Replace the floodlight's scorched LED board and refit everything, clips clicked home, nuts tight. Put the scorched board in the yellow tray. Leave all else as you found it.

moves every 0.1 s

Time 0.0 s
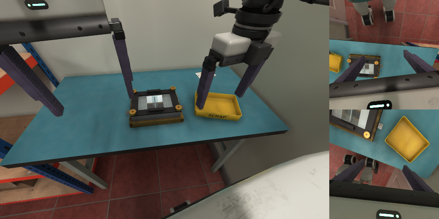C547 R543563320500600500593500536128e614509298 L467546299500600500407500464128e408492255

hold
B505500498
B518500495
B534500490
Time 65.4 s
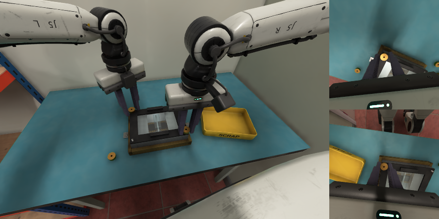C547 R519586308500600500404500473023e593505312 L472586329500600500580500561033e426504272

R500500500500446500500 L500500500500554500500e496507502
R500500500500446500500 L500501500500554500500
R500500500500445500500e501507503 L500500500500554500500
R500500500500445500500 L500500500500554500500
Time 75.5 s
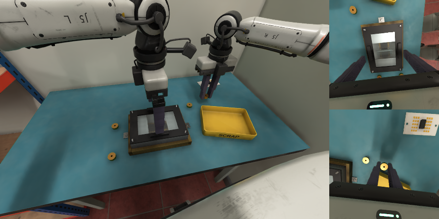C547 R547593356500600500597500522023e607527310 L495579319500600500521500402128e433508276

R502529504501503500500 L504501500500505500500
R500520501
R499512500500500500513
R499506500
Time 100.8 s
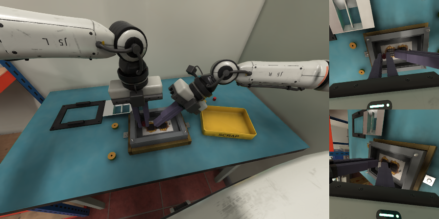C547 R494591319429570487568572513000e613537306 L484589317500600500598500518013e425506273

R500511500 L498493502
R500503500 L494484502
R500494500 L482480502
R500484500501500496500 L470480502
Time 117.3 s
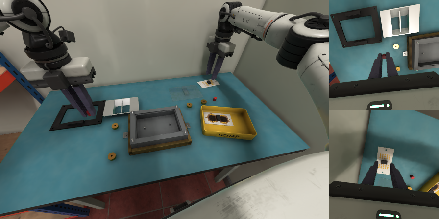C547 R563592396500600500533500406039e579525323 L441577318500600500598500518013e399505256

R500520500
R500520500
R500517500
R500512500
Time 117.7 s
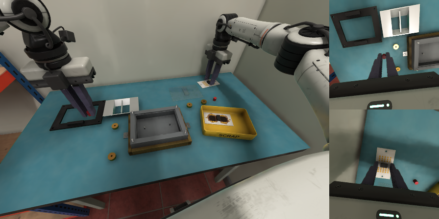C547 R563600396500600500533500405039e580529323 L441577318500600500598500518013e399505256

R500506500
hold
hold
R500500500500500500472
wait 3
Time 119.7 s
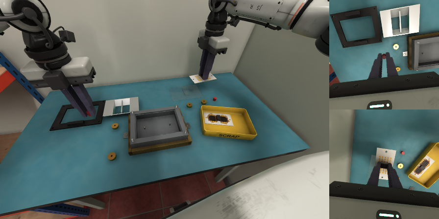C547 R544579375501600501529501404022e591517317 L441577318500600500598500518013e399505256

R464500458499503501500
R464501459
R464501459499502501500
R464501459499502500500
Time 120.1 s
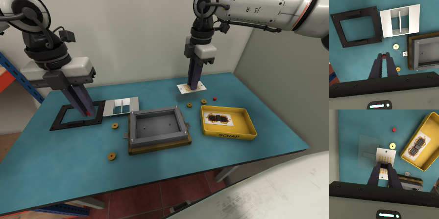C547 R531579359500600501526501404022e592515316 L441577318500600500598500518013e399505256

R464500459499502500500e489491502
R464500459499503501500e485490503
R464500459e483492504
R465500460499502501500e479491504
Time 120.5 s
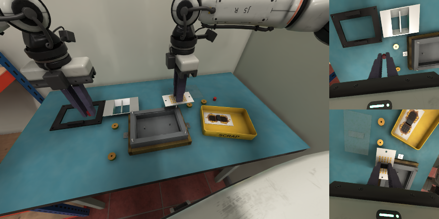C547 R513580338500600500523500403022e586511317 L441577318500600500598500518013e399505256

R465501460499502500500
R465503460500502500500
R467506462500502501500
R476510472499502501500
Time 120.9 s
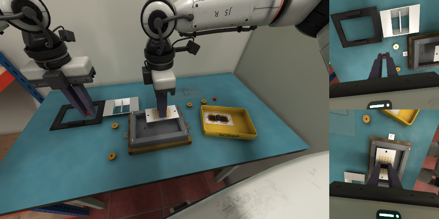C547 R500581323501600501520501402022e574507319 L441577318500600500598500518013e399505256

R486512483
R493508493
R498503498500500500500
hold
hold
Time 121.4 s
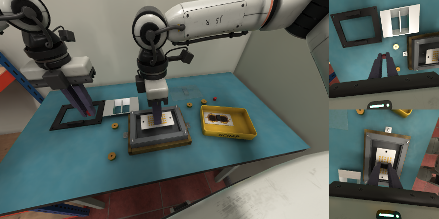C547 R496584318500600500519500402022e570508320 L441577318500600500598500518013e399505256

R500509500
R500518500
R500520500500501500500
R500516500
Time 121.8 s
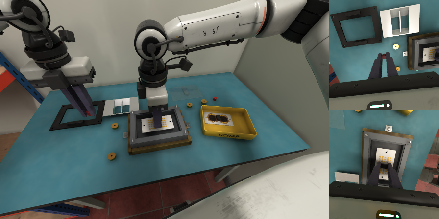C547 R496590318501600500518500402022e570511321 L441577318500600500598500518013e399505256

R499513500
R500511500e499501501
R500506500
R500502500
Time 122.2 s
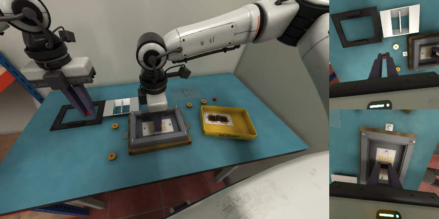C547 R496595319500600500518500402022e569512322 L441577319500600500598500518013e399505257

hold
hold
R500500500
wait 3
R500500500500500500515
hold
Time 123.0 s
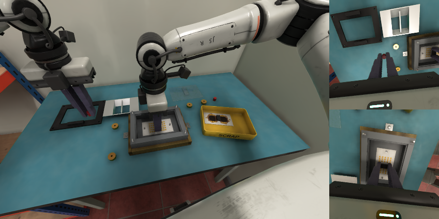C547 R496595318500600500518500402024e569512322 L441577318500600500598500518013e399505256

hold
hold
R500497500
R500490500
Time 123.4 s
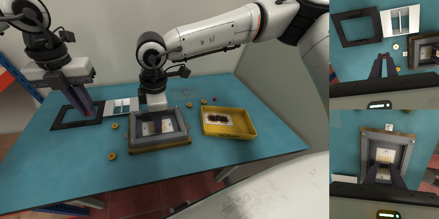C547 R496594318500600500518500402037e569512322 L441577318500600500598500518013e399505256

R504481503 L504500500
R513473509 L514501499
R524471516500500500489 L527501498
R536479522 L540502498
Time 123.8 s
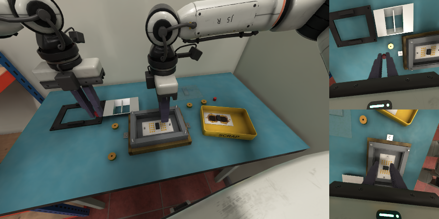C547 R503583324500600500518500402037e576509320 L449578318499600500598501518013e402504259

R543488527 L549502498
R546495529e539506488 L553503497500500499500
R546499530e536507487 L552504497
R545500530e532510488 L550507497
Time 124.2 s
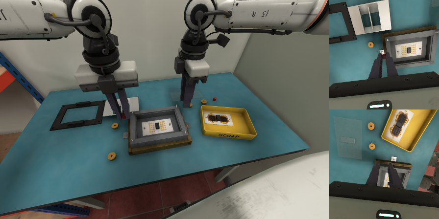C547 R523580336500600500518500402026e593512314 L472579317500600500598500518013e414503267

R545500530e529511488 L545510498
R545500529e526510487 L531514499
R545501529e523509487 L516513499
R545501530 L506507500
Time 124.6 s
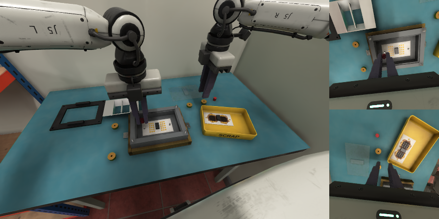C547 R541581348500600500518500402026e605516309 L484584316500600500598500518013e424505272

R545504529
R543511528
R536517524
R522521514
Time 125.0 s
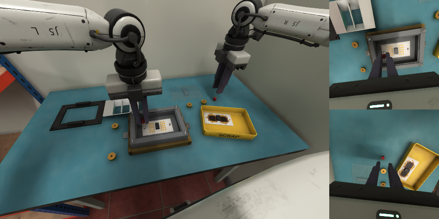C547 R560586361500600499518499402026e611521306 L484585316500600500598500518013e424505272

R510518507
R503509503
hold
hold
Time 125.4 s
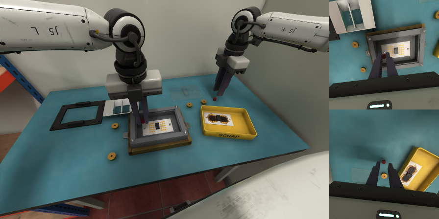C547 R562590362500600500518500402026e612523306 L484585316500600500598500518013e424505272

hold
hold
R499507500 L500510500
R499515501 L501518500
R500520501 L501519500
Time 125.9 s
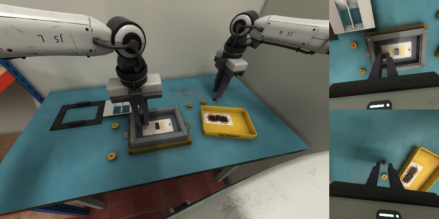C547 R562593362501600500518500402026e611524306 L484589316500600500598500518013e424507273

R500521501e500504501 L500515499
R500517500e500500500 L500512500
R500512500500499501473e500500500 L501510500
R500506500e501501499 L500510500
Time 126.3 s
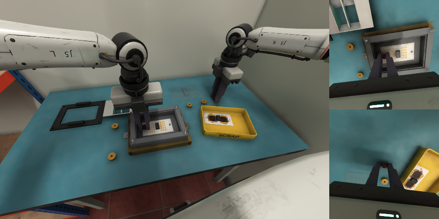C547 R562600362500600500518500402026e611525306 L484594316500600500598500518013e425509274

R501502500500500500500e501501499 L500511500
Re501501499 L500514500
L500517500
L500518500
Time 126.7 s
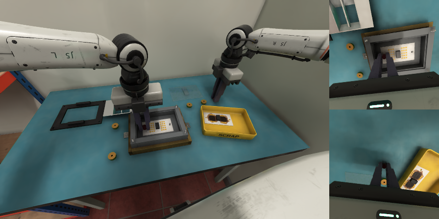C547 R562601362500600500518500402013e611525307 L484595317500600501598500519014e425510275

L500516500499500500500
hold
L500515500
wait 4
R500502503
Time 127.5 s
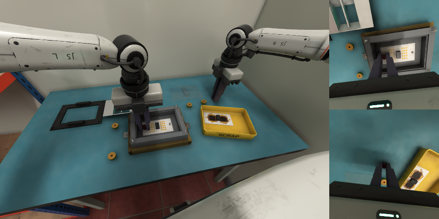C547 R562600362500600500518500402013e611525307 L484595317500600500598500519013e425510275

hold
hold
hold
L500511500
L500506500
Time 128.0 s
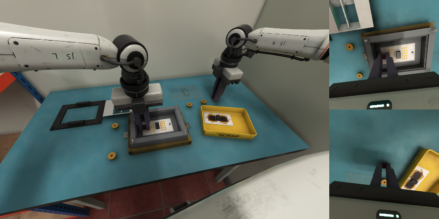C547 R562600362500600500518500402013e611525307 L484595317500600500598500519013e425510275

L500502500
L500499500
L500498500
R500502501
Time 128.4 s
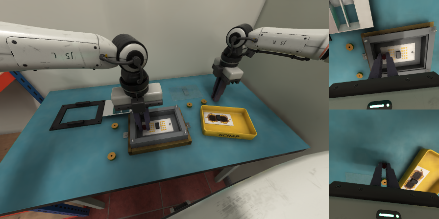C547 R562600362500600500519500402013e611525306 L484595316500600500598500519013e425509274

hold
hold
L500500500
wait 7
L500500500500500500510
hold
hold
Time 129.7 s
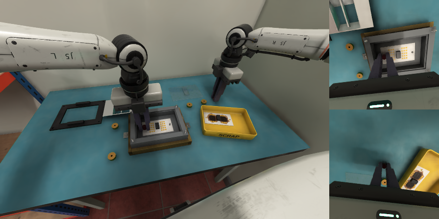C547 R562600362500600500518500402013e611525306 L484595316500600500598500519013e424510274

hold
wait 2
R500500501 L500499501
R499492500 L500492500
R498481499500502500500 L500484500
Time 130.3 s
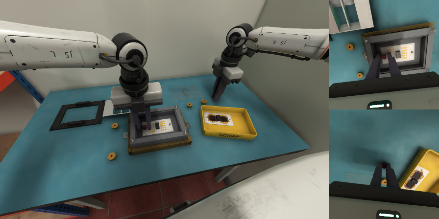C547 R562599362500600500518500402013e611525306 L484593316500600500598500519023e424509274

R494468495500505500500 L499479501
R488461491500510500500 L496479504
R479464484500517500500 L487479514
R471473478500524500500 L478481524
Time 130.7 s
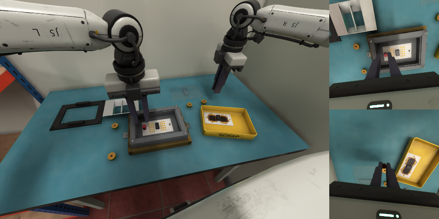C547 R556584358500600501502501400013e610520306 L482584319500600500598500519023e424506272

R465484474499528500500e490486504 L471487531
R462492471499531500500e487486506 L468494534
R461497471500533500500e486488507 L467499535
R461500471500533501500e484489508 L468503535
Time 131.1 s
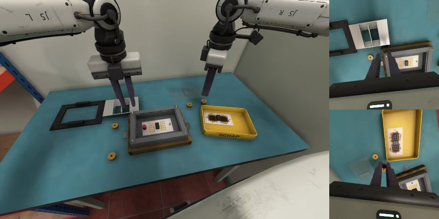C547 R542579348501600501464501407013e605514308 L470580332501600499598499519023e423509273

R461501470499532501500e481488509 L469508533
R461501470499533501500 L472513529
R461501470500533501500 L481515520
R462502471500532500500 L491515511
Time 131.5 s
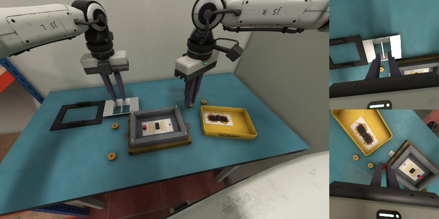C547 R523580333500600501420501440013e595509312 L457585345501600499598499518023e427516277

R463504472499532500500 L497509505
R466507475500529501500e471487506
R476511481500520501500e479492504
R486512489500512501500e487498503
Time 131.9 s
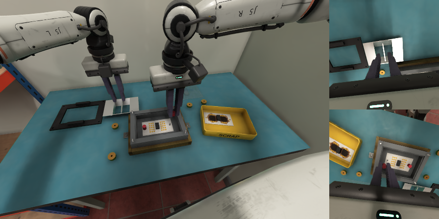C547 R510582323501600501403501474013e583504315 L456588347500600500598500518023e427518277

R494508496
hold
hold
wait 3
R500499500
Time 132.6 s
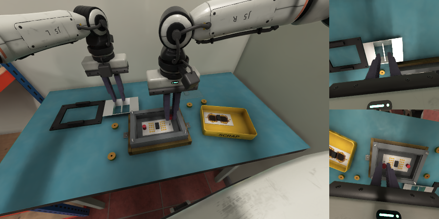C547 R507585321500600500402500481012e581504316 L456587347500600500598500519023e427517277

R500499499
hold
hold
R500501500 L500501500
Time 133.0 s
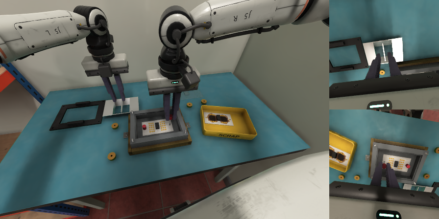C547 R507584321500600500402500481012e581504316 L456587347500600500598500519023e427517277

R500509500500501500500 L500507500
R500518500 L500514500
R500519500 L500520500
R500515500 L500521500
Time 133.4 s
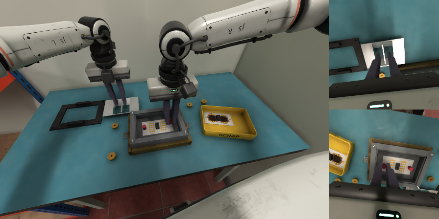C547 R507591320500600500402500482012e580506317 L456594347500600500598500518023e426520278

R499511500 L500517500
R500510500 L500512500500500500477
R500510500 L500506500
R500511500
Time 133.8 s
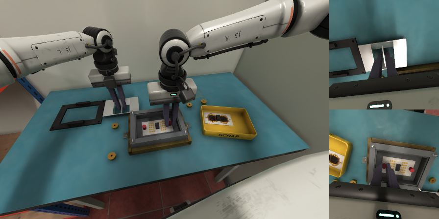C547 R507594321500600501402500482012e580508318 L456598347500600500598500518004e426523279

R501515500
R501517499
R501518499
hold
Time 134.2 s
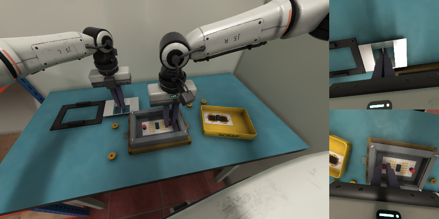C547 R507595321500600501402500482013e580508319 L456598347500600500598500518003e426523279

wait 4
L499502502
hold
hold
R500510499
R500506499
R500502499
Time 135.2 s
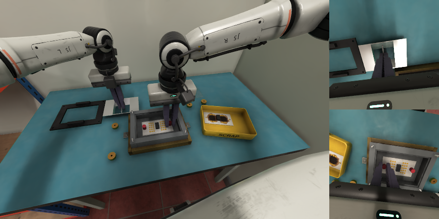C547 R507595321500600501402500482012e580508319 L456598347500600500598500518003e426523279

R500499499
R500498499
L499502501
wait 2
R500500500500500500500
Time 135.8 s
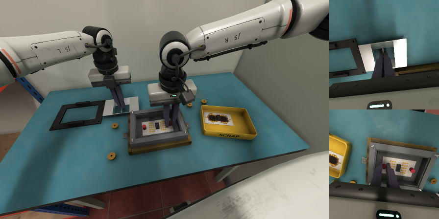C547 R507595321500600501402500482012e580508318 L456598347500600500598500518003e426523278

hold
hold
hold
R500500500500500500510
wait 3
